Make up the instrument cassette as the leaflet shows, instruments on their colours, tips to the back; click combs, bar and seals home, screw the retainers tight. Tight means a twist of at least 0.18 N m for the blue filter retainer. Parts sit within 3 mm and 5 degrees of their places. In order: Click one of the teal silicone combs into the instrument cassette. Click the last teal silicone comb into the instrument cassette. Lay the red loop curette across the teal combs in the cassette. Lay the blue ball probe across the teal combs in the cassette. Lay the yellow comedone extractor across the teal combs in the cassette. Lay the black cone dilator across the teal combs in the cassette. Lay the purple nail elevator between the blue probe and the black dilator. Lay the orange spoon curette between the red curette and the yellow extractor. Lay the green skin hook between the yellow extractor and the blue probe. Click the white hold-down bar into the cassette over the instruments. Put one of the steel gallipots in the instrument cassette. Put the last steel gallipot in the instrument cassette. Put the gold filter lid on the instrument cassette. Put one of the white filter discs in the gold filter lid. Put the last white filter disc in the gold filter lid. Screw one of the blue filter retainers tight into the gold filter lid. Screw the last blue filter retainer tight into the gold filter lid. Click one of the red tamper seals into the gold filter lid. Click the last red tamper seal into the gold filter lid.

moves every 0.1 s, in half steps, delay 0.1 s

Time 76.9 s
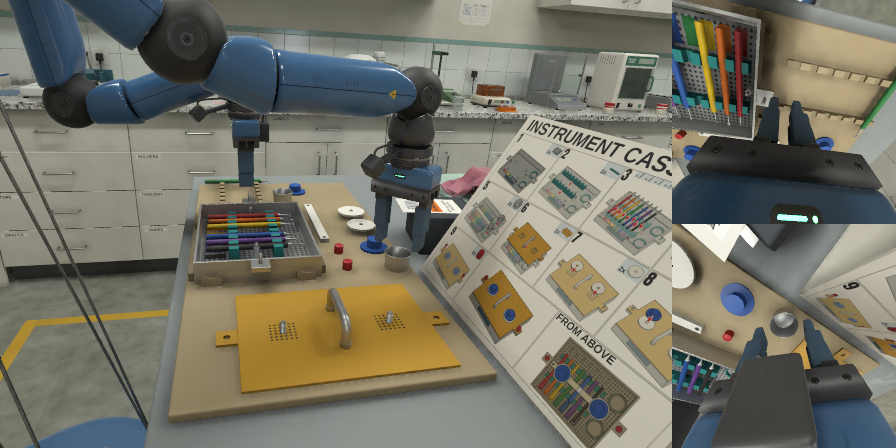C522 R529575414500600500585500448054e457501382 L457571471501600499476501597018e380532460

L470516598
L470516598
L472516596
L472516590
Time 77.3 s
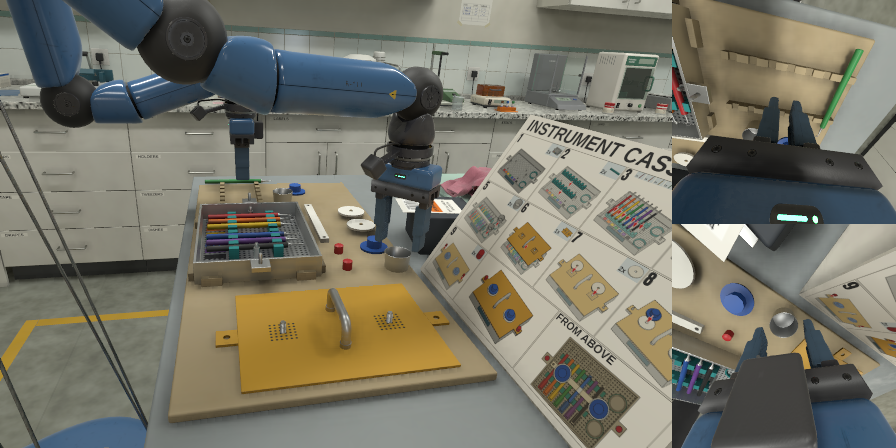C522 R529575414500600500585500448054e457501382 L450574492501600499476501597018e378533462

L477512577
L482510559
L490506539
L493504524
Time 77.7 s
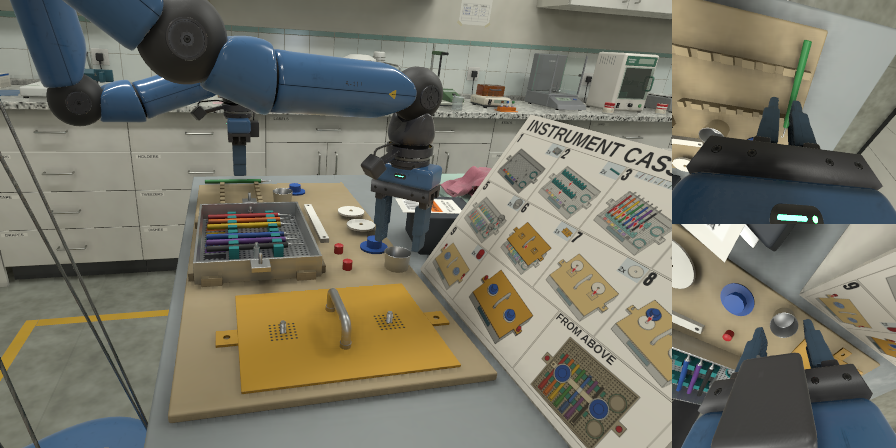C522 R529575414500600500585500448054e457501382 L446577507501600499476501597018e379532465

L497502512
hold
hold
hold
L498510498
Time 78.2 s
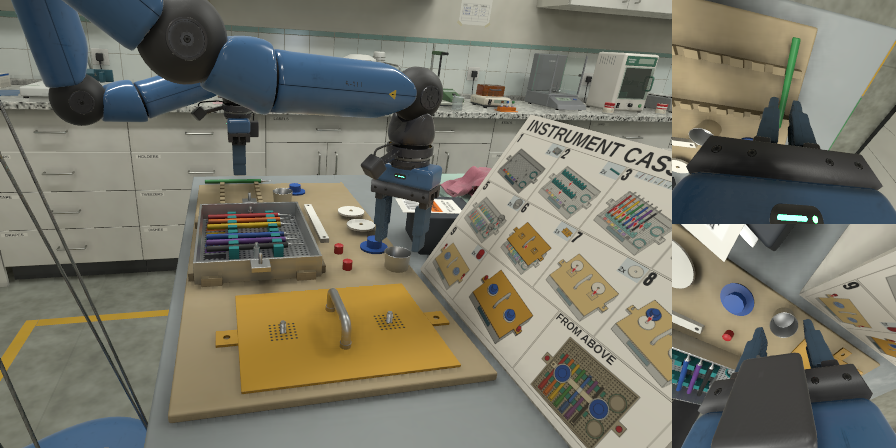C522 R529575414500600500585500448054e457501382 L445577510500600500476500597018e379532466

L498520498
L498526498
L498524498
L500516500
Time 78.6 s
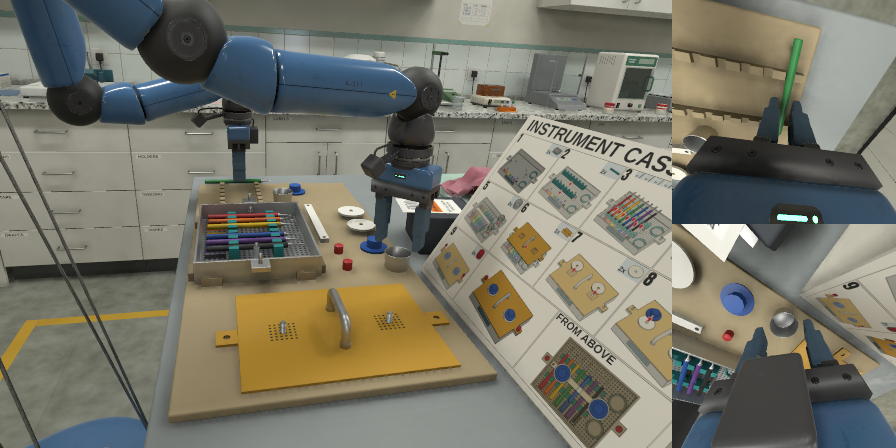C522 R529575414500600500585500448054e457501382 L445582509500600500476500597018e379532466

L500504500
hold
L500498500500500500482
L500500500
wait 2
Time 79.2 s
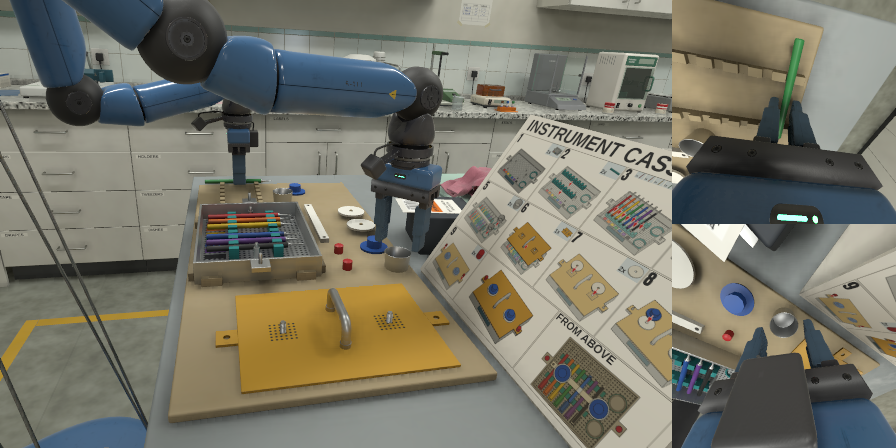C522 R529575414500600500585500448054e457501382 L445583509500600500476500597018e379532465

hold
hold
L500498500
L500490500
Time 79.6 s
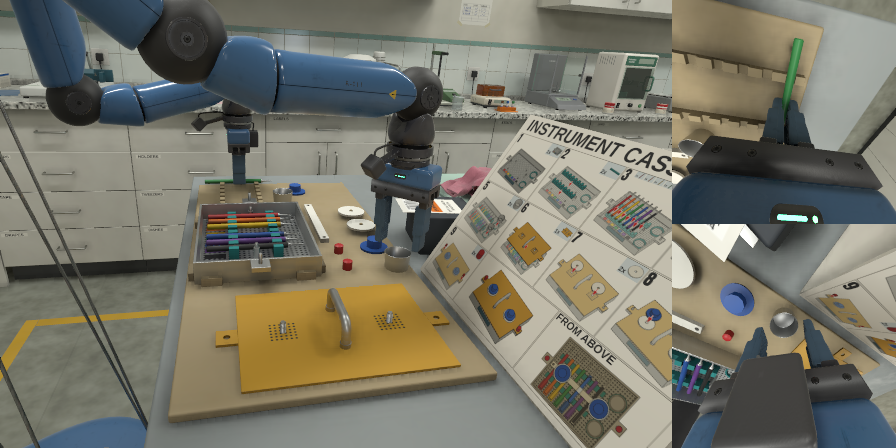C522 R529575414500600500585500448054e457501382 L445583509500600500476500597009e378532465

L500480496
L505472478
L513470455
L520470431
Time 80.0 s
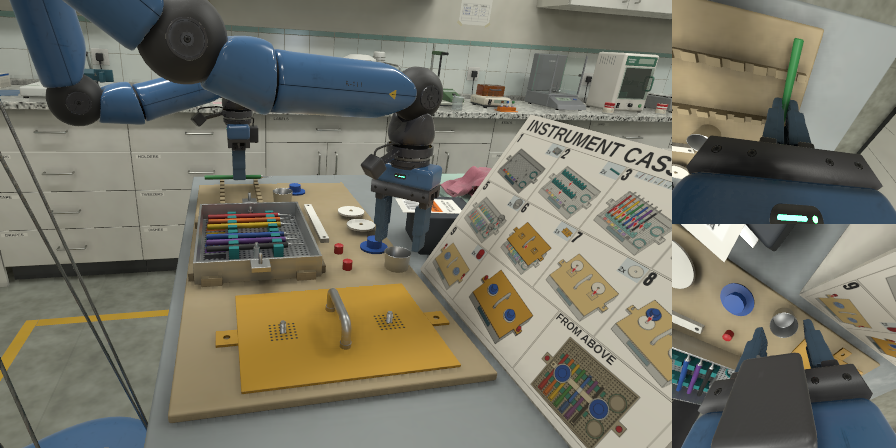C522 R529575414500600500585500448054e457501382 L446579507500600500476500597009e378532465

L523474415
L526480405
L528484404
L528486404
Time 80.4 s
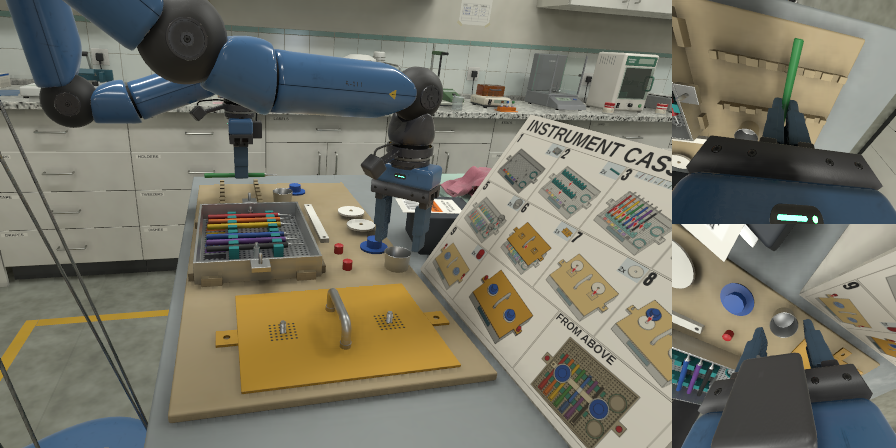C522 R529575414500600500585500448054e457501382 L451574490500600501476499597009e377533462

L528486404
L528486402
L528488402
L528500402
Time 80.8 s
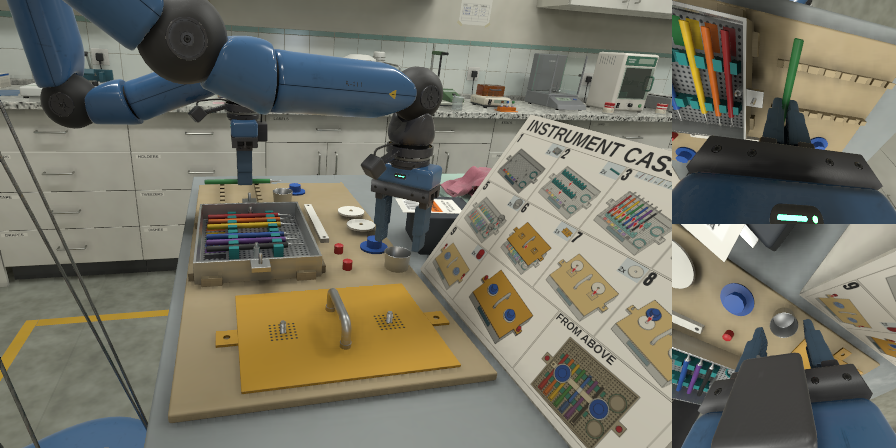C522 R529575414500600500585500448054e457501382 L457571469500600501476499597009e380532460

L528512404
L528520408
L525522413
L523520427
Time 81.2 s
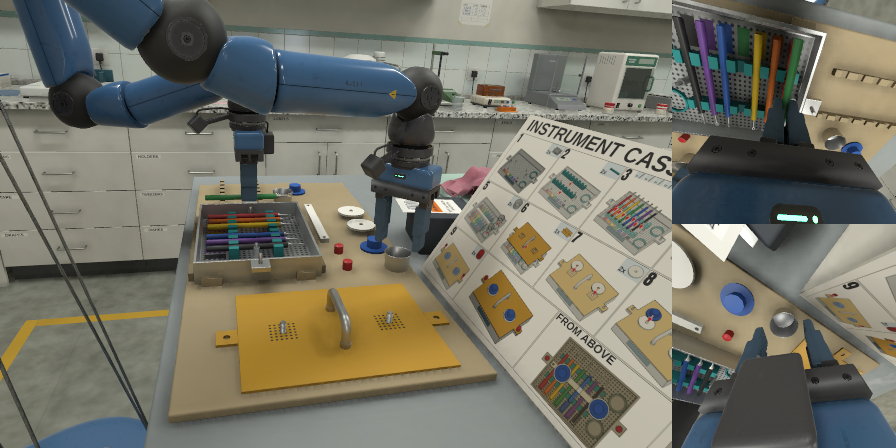C522 R529575414500600500585500448054e457501382 L463573448500600501476499597009e385532457

L518516443
L510512461
L505508476
hold
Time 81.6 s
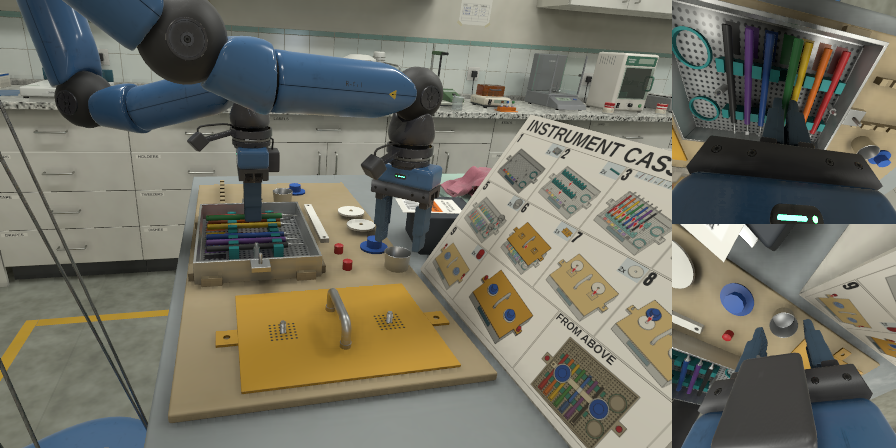C522 R529575414500600500585500448054e457501382 L466576435500600500476500597009e390530454

hold
L500498500
hold
hold
hold
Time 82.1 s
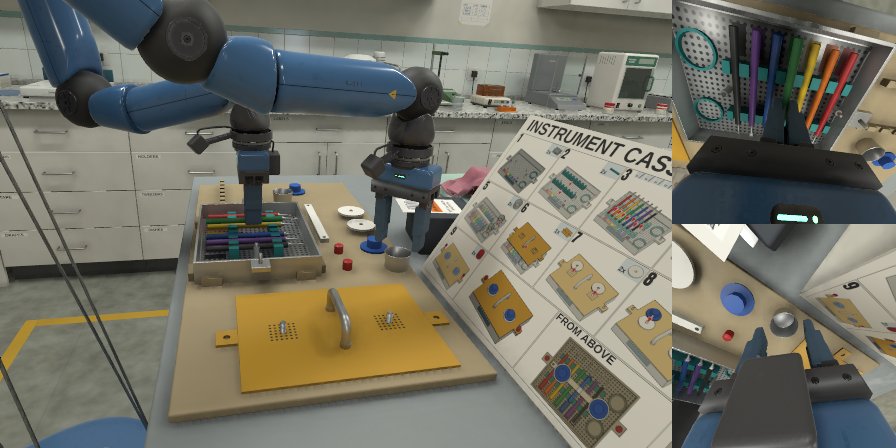C522 R529575414500600500585500448054e457501382 L467577433500600500476500597009e390530453

L500508500
L500516500
L500518502
L500516502
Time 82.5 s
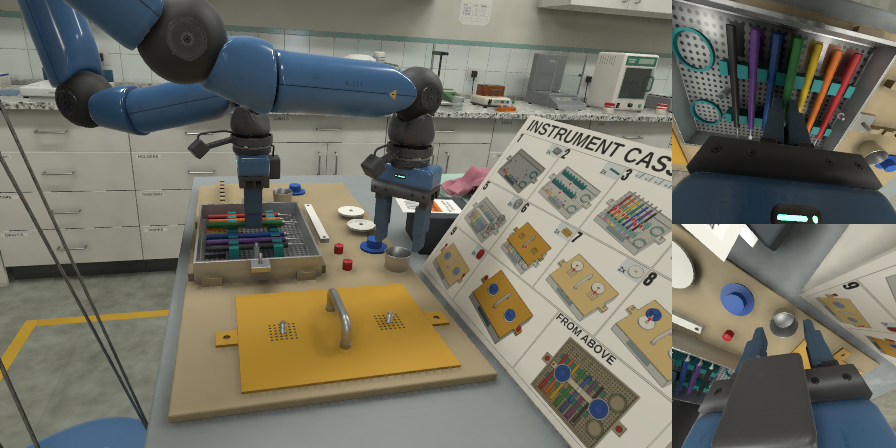C522 R529575414500600500585500448054e457501382 L467579433500600500476500597009e390530453

L500512500
L500510500500500500510
L498506500500500500505
hold
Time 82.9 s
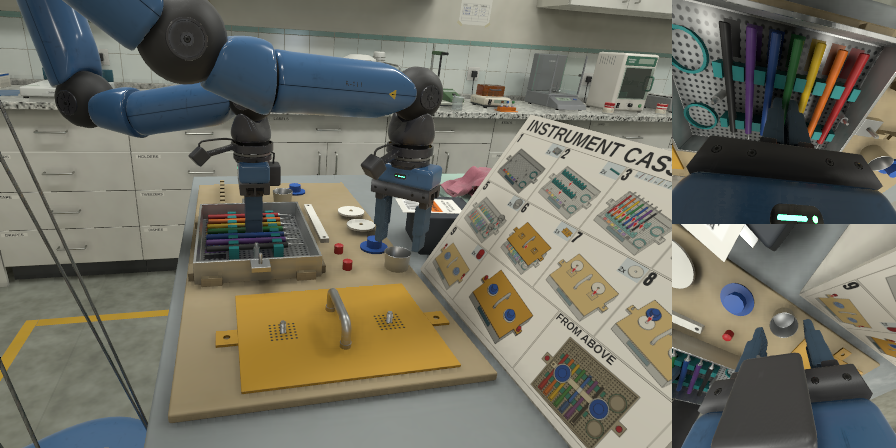C522 R529575414500600500585500448054e457501382 L467582434500600500476500597009e390530453

hold
L500498500
L500486500
L502476500500500500510
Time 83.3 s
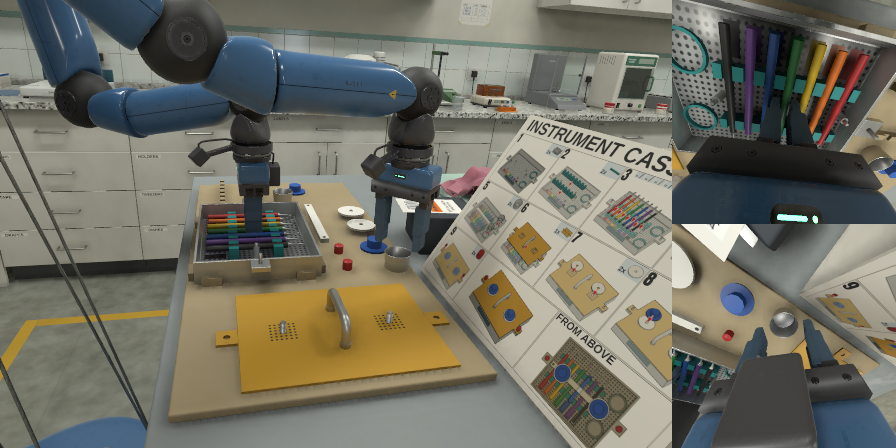C522 R529575414500600500585500448054e457501382 L467581434500600500476500597014e390530453

L506478504500492500500
L511486509500480500500
L517488513500472500500
L519488517500468500500
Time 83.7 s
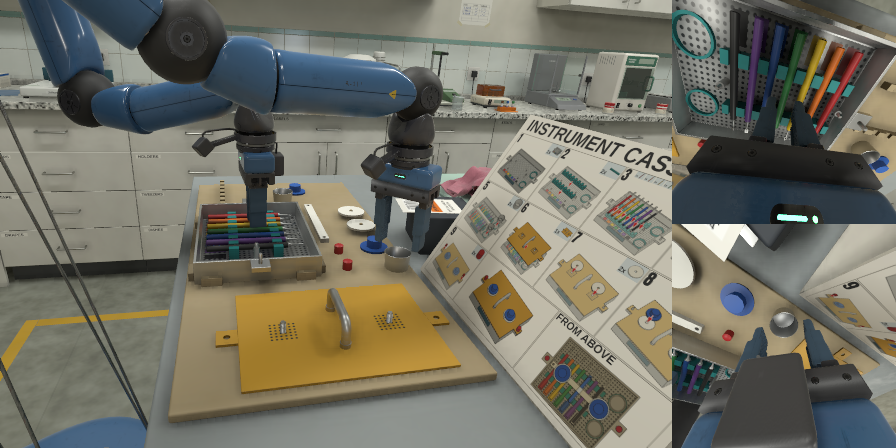C522 R529575414500600500585500448054e457501382 L469577435500600500467500594024e391530453

L521490519500464500500
L521494519500464500500
L521496519500464500500
L521496517500464500500
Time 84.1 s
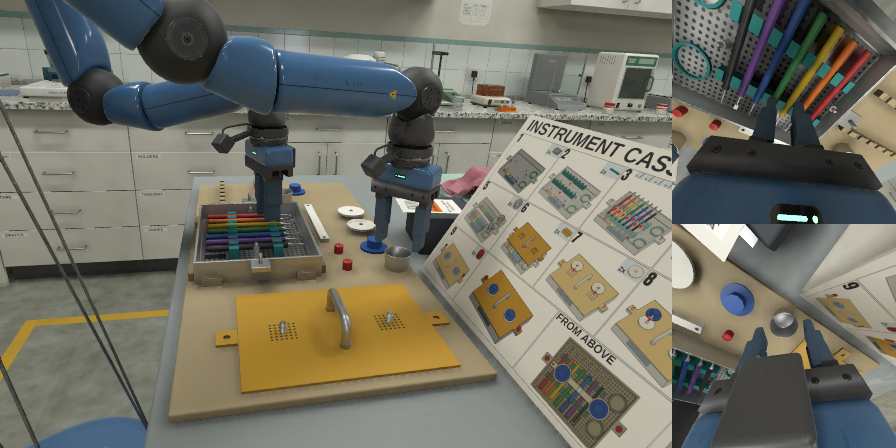C522 R529575414500600500585500448054e457501382 L473576439500600500443500582024e395529454

L523494517500464500500
L521494519500464500500
L521496519500464500500
L521496517500464500500
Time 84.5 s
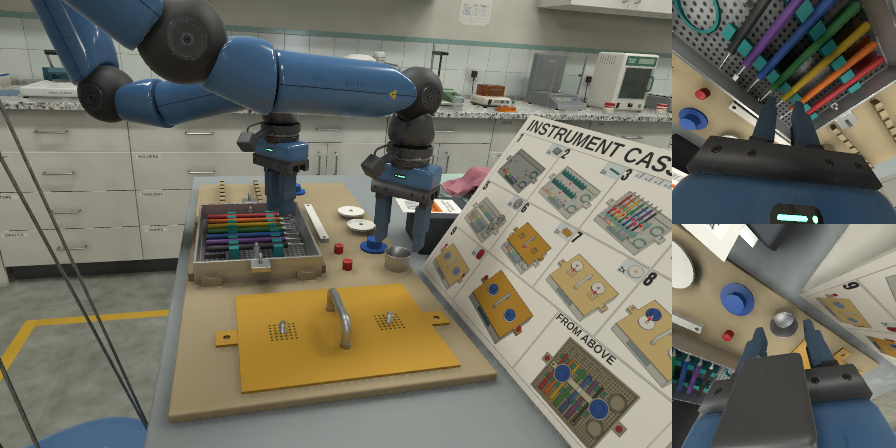C522 R529575414500600500585500448054e457501382 L478575443500600500422500563024e399528454

L521496517500464500500
L523498519500464500500
L523500519500464500500
L521500517500464500500
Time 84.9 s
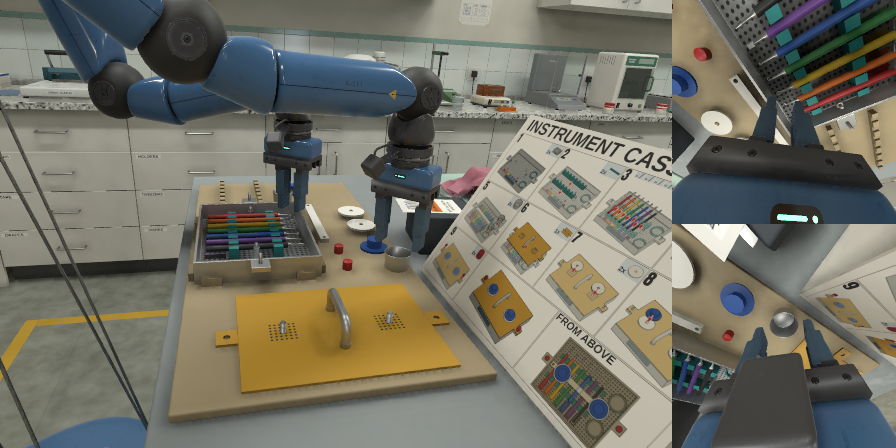C522 R529575414500600500585500448054e457501382 L483574447500600500408500539024e404526455

L521498517500464498500
L521498519502464498500
L521498519502464500500
L521500517500464500500
